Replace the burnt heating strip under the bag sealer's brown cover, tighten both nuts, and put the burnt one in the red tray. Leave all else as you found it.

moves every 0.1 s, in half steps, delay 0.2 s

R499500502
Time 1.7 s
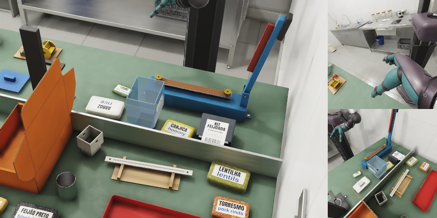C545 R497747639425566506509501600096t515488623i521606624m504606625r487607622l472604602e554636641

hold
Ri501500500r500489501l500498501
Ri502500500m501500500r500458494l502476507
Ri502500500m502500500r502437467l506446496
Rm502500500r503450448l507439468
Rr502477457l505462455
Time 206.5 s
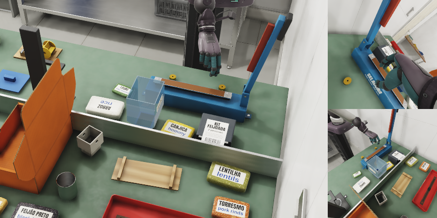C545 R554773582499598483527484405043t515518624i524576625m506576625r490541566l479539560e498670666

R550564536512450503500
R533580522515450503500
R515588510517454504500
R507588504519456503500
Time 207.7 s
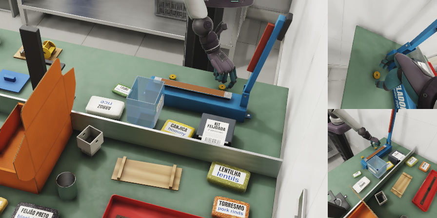C545 R566796589501600499573498432043t515518624i524576625m506576625r490541566l479539560e508675647

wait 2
R499516502t501503500i499499500m500499500
R501532503t501507499i499496499m500496499r500500499l500500499
R501544503t500502500i500498500m500499500r500500501l500501500
R499544502t500506499i500496499m500496499r500500499l500500499
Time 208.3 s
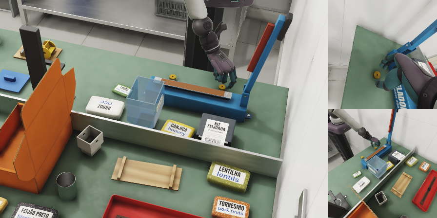C545 R566797589501600499573498432041t515519624i524575625m506575625r490541566l479539560e507677647

R499532502t500501500i500500501m500499500r500500501l500500501
Rt500506499i500497500m500497499r500500499l500500499
Rt500500501i500500501m500500501r500500501l500500501
Rt500506499i500497499m500497499r500500499l500500499
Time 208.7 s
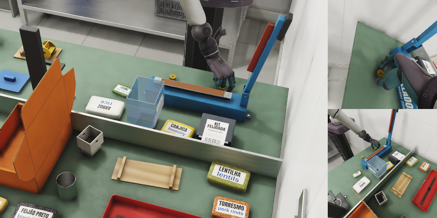C545 R565803589501600499573498432033t515524624i524572625m506572625r490540566l479539559e504683645

Rt500497501i501500500m500500501r500500501l500500501
Ri500501500
Rt500502501i500496501m500497501
Ri500495500m500495500
Rt500505500i500494500m500494500
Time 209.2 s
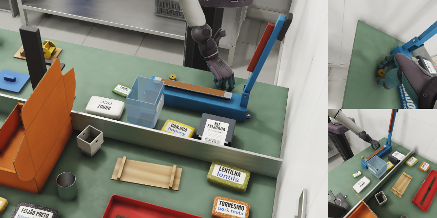C545 R565804589501600499573498432032t515525624i524571625m506571625r490540566l478539560e504683644

Rt500506500i500493500m500495500
R502500501m500495500
Rt500502499i500498499m500499499
Rt500507498i499498499m500498499r500500499l501500499
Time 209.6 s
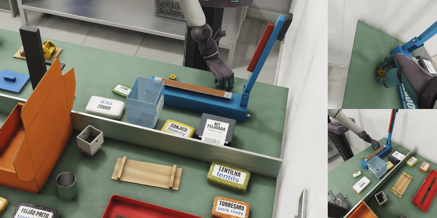C545 R565804589501600499573498432021t515528625i524564626m506565626r490540566l478539560e504683644

Rt501512496i499496498m500496498r500500497l501500497
R501498503t501513496i499495498m500495498
R501488503i499494498r500500497l501500497
R501478503i499493498m499494498r500500497l501500497
